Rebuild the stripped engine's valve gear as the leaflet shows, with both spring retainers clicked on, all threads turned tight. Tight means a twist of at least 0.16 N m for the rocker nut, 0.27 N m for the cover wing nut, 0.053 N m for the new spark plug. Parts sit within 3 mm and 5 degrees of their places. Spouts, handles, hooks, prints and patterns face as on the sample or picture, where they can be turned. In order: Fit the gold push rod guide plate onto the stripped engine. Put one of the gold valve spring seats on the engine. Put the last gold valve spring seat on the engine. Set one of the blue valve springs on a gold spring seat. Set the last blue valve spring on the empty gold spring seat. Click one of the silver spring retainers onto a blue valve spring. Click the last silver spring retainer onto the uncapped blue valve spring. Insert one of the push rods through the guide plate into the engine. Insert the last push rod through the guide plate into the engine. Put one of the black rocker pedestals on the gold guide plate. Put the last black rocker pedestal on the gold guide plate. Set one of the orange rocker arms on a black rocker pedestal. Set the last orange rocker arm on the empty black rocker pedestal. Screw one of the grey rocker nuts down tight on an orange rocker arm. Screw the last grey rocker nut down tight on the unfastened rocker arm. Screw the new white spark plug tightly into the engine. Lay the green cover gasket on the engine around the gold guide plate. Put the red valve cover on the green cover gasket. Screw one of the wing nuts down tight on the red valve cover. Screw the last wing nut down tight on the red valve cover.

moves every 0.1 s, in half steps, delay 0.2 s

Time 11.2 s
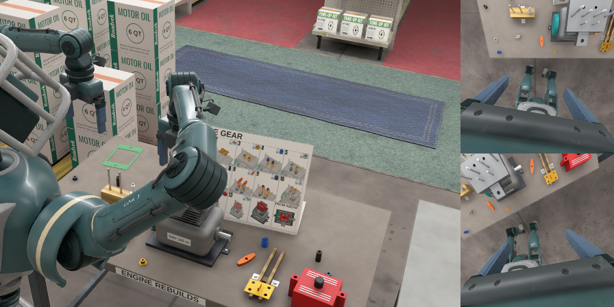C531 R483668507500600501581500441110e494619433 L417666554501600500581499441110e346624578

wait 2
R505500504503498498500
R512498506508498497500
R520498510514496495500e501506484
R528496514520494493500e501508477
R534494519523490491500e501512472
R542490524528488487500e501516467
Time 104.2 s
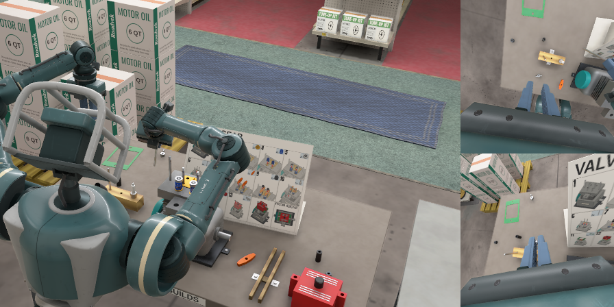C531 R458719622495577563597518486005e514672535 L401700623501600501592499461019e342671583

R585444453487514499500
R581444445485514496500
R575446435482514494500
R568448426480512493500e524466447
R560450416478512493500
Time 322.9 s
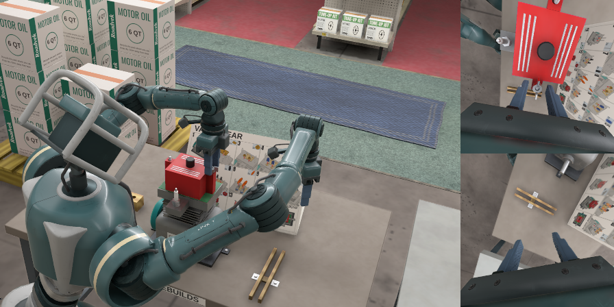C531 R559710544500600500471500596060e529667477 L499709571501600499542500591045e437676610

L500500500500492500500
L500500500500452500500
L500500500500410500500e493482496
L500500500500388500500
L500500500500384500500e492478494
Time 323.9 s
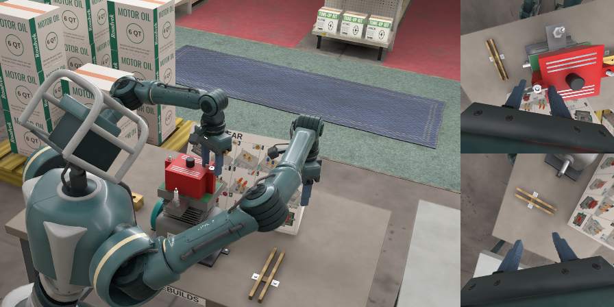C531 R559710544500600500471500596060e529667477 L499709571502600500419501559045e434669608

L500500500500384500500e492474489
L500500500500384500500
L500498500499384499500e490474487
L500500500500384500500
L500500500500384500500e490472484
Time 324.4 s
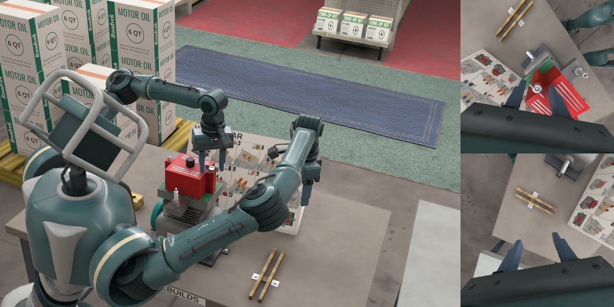C531 R559710544500600500471500596060e529667477 L499709571501600500409501460045e432662606

L500500500497384500500
L500498500499386499500e489472483
L500500500500386500500
L500500500500384500500e491470476
L500500500499384499500
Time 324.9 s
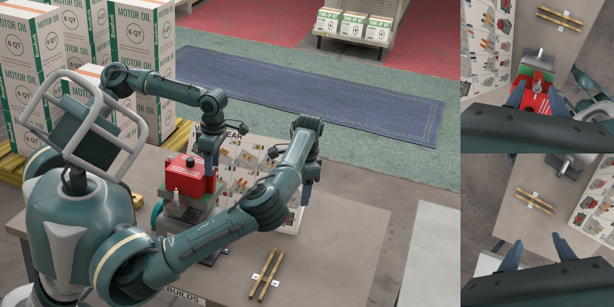C531 R559710544500600500471500596060e529667477 L499709571501600500489500401045e430655601

L500498500499384499500e489470474
L500500500499384501500
L500500500499384501500
L500500500500384500500e497494494
L500500500500384500500e499500501
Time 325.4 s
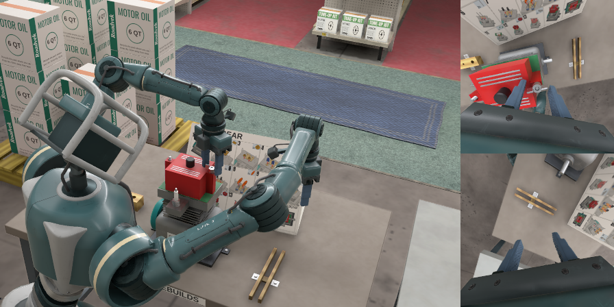C531 R559710544500600500471500596060e529667477 L499709571501600500581499441045e428648595

L499500501500384500500e498502504
L500500500499384499500e499500501
L500500500499384499500
L500500500500384500500
L500498500500384500500
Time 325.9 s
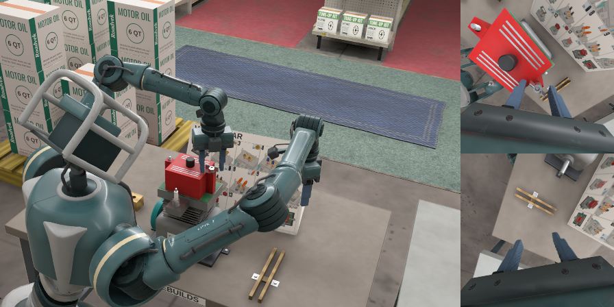C531 R559710544500600500471500596060e529667477 L499709571501600499592499540045e427648595

L500500500500392500500
L500500500500432500500
L500500500500474500500
hold
L499500501500500500460
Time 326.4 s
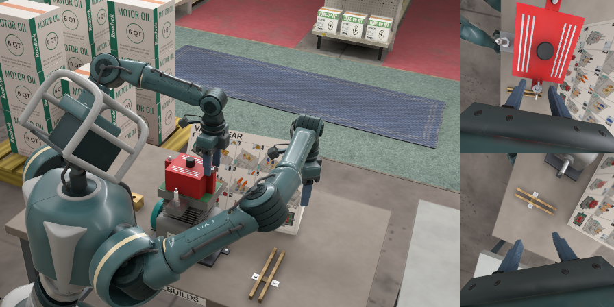C531 R559710544500600500471500596060e529667477 L499709571501600500542500591045e426644589

L500500500500500500460
L500500500500500500460
L500500500500500500465
hold
hold
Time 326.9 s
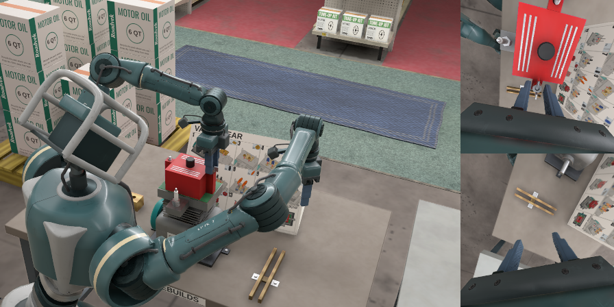C531 R559710544500600500471500596060e529667477 L499709571501600500541500591018e426644589

L500500500500508500500
L500500500500548500500e503510511
L500500500500590500500
L500500500500612500500
L500500500500614500500e508526531
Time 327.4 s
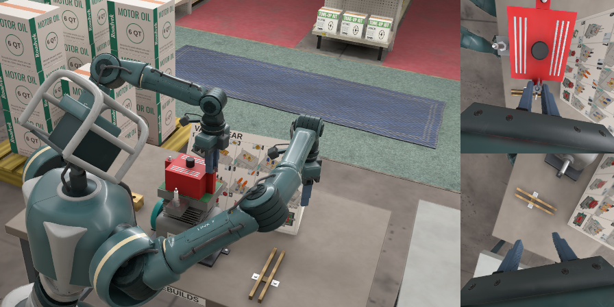C531 R559710544500600500471500596060e529667477 L499709571501600500568499573017e427646592

L500500500500614500500
L500500500501616499500
L500500500501616499500e509528524
L500500500500616500500
L500500500500616500500e510526519
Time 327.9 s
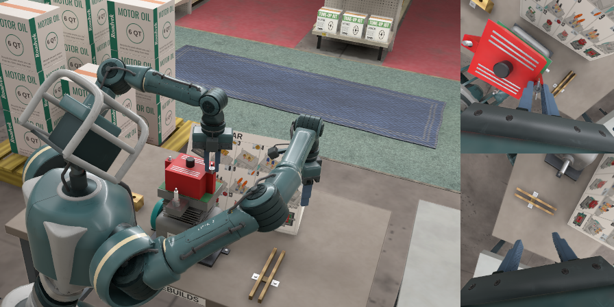C531 R559710544500600500471500596060e529667477 L499709571501600500598499478017e429654600

L500500500500616500500
L499502499500616500500
L499502499503618500500e508524514
L499502499503616500500
L500502500501616501500
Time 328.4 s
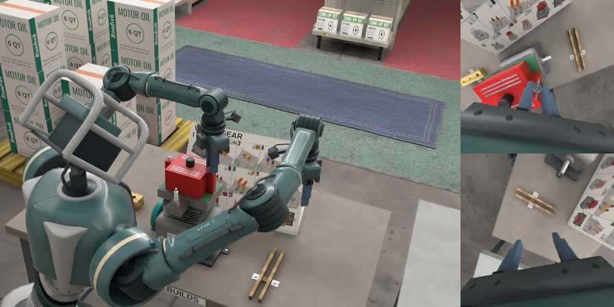C531 R559710544500600500471500596060e529667477 L499709571501600500530499404017e431661605

L500502500501616501500e510524510
L500502500501616501500
L500502500501616501500
L500502500501616501500e508522509
L500502500500616500500
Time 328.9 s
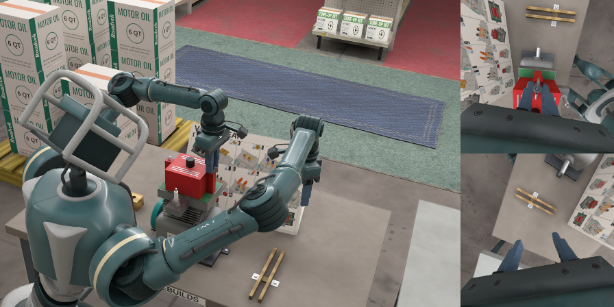C531 R559710544500600500471500596060e529667477 L499709571501600500432501426017e434668608

L500502500500618500500e508518506
L500502500501616499500
L500502500501616499500
L500502500503616500500e508518503
L500502500501616499500e499498499
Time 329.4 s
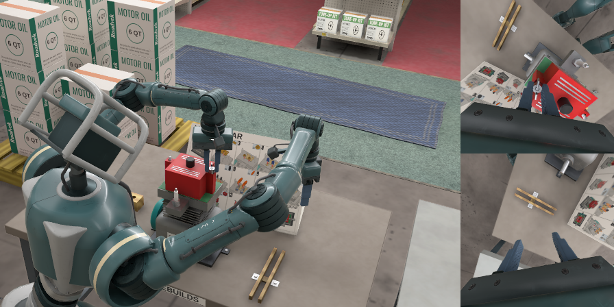C531 R559710544500600500471500596060e529667477 L499709571501600499402501522017e436673610

L500502500500618500500
L500502500500618500500e504508502
L500502500501616501500e499494499
L500502500501616501500e499494499
L500502500500616500500
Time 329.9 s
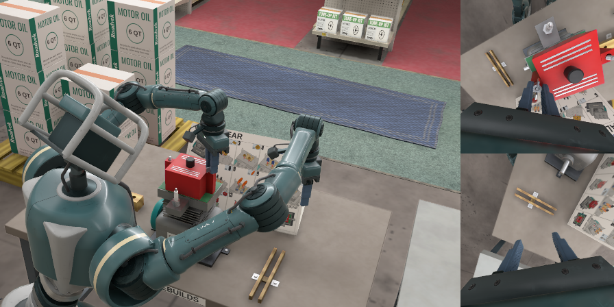C531 R559710544500600500471500596060e529667477 L499709571501600500470501595017e437674610

L501502499500608500500e507516502
L501500499501570499500
L501500499501528499500
hold
hold
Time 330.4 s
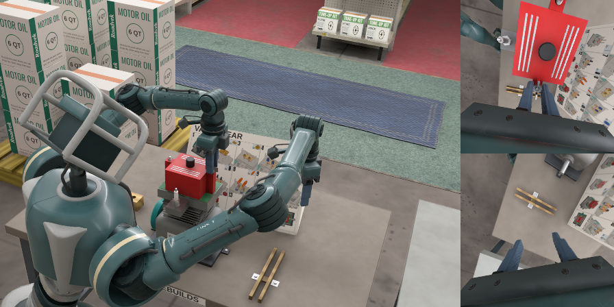C531 R559710544500600500471500596060e529667477 L499709571501600499541500591017e437676610

L501500499500500500528
hold
L500500500
hold
hold
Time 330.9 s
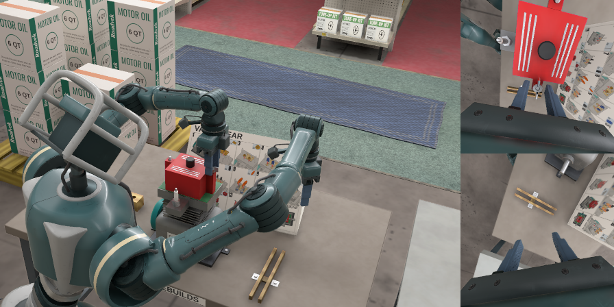C531 R559710544500600500471500596060e529667477 L499709571501600499542500591041e438676610

hold
L500500500500492500500
L500500500500456500500
L500500500500418500500
L500500500500396500500e492480497
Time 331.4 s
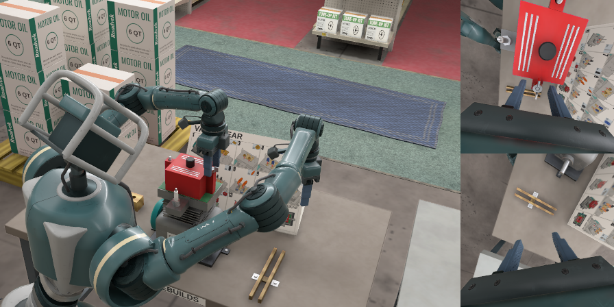C531 R559710544500600500471500596060e529667477 L499709571501600500530500595045e437676610

L500500500500392500500
L500500500500390500500e490478496
L500502500500390500500
L499500501500392500500e490480496
L500500500499392499500
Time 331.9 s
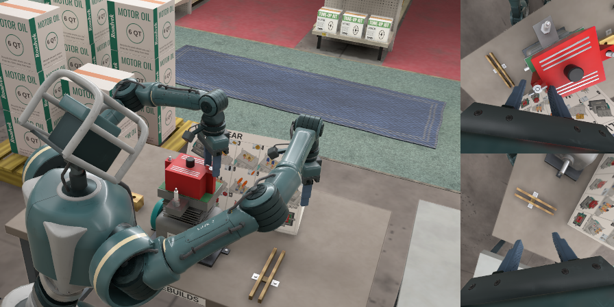C531 R559710544500600500471500596060e529667477 L499710571501600500439501579045e435671609

L500498500499392499500e490476493
L500500500500392500500
L500500500500392500500e492474489
L500500500500392500500
L500500500499390499500e492476489
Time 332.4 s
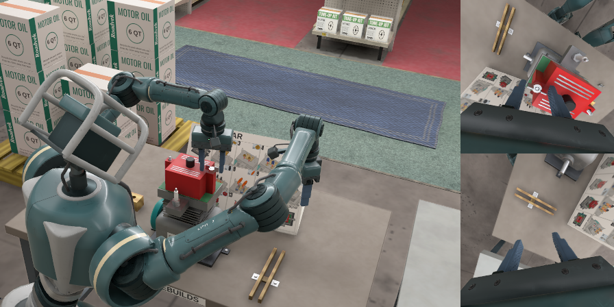C531 R559710544500600500471500596060e529667477 L499710571501600500400501494045e433665607

L500500500499390499500
L500500500497392500500e492474486
L500500500499400501500
L500498500500436500500
L500500500500474500500
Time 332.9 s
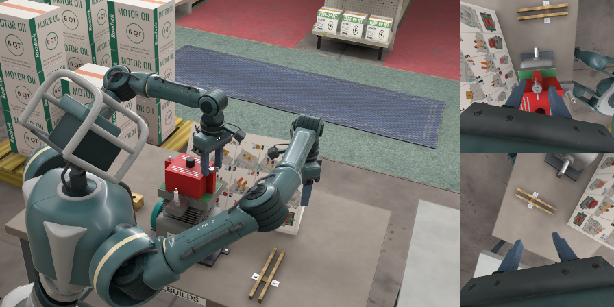C531 R559710544500600500471500596060e529667477 L499710571501600500449500414045e431659604

hold
L500500500500500500460
L500500500500502500460
L500500500500502500460
L500500500500500500465
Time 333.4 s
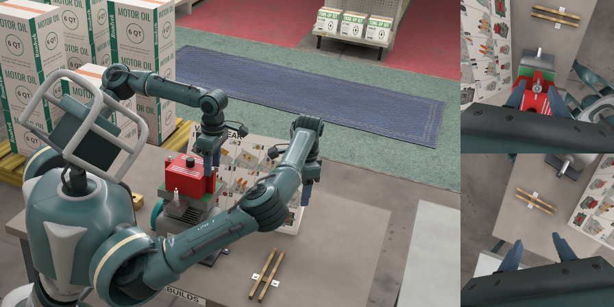C531 R559710544500600500471500596060e529667477 L499709571501600500459500409036e431658603

hold
L500500500
L500500500500506500500
L500500500500540500500
L500500500500574500500e505514509
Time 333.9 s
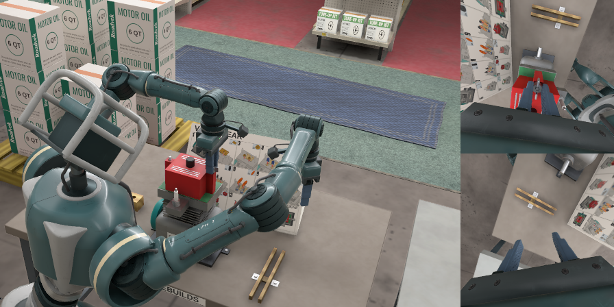C531 R559710544500600500471500596060e529667477 L499710571501600500457500410017e431659604

L500500500500592500500
L500500500500596500500
L500500500500598500500e508520509
L500500500500596500500
L500500500501596499500
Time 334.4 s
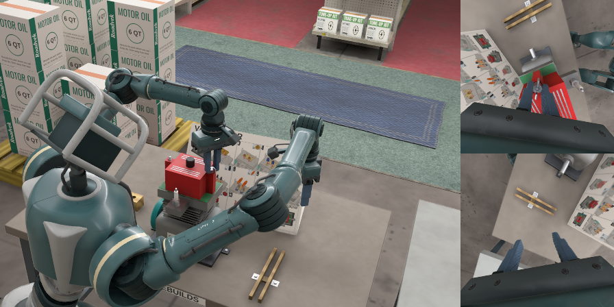C531 R559710544500600500471500596060e529667477 L499710571501600499406501465017e432664606

L500500500501598499500e507518507
L500500500501598501500
L500500500501592501500
L500500500500560500500
L499500499500526500500
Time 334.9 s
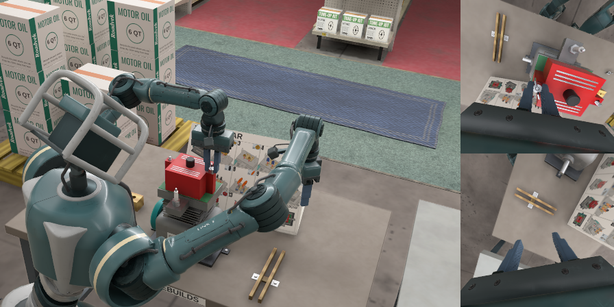C531 R559710544500600500471500596060e529667477 L499710571501600500412501547016e435669608

hold
hold
L499500499500504500510
L499500499500502500509
L500500500
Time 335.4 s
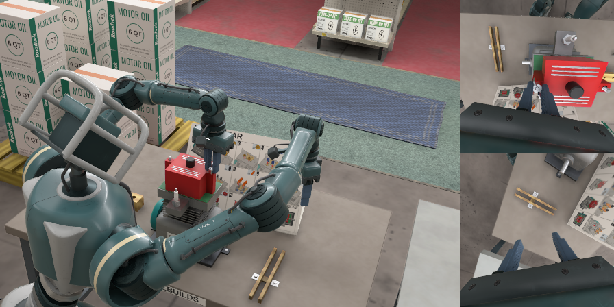C531 R559710544500600500471500596060e529667477 L499709571501600500417501556022e435670609

hold
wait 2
L500490500e499490496
L501478501e496484493
L500464508500494500500
L502458520500488500505
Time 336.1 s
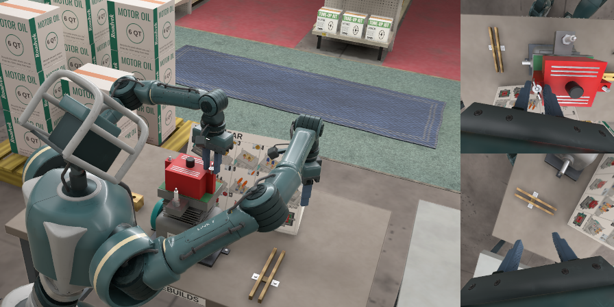C531 R559710544500600500471500596060e529667477 L499708571501600500418501557026e435668608

L504460535500484500500
L505470545500482500500
L507486557500480500500
L509498558500480500500
L506508547500484500500
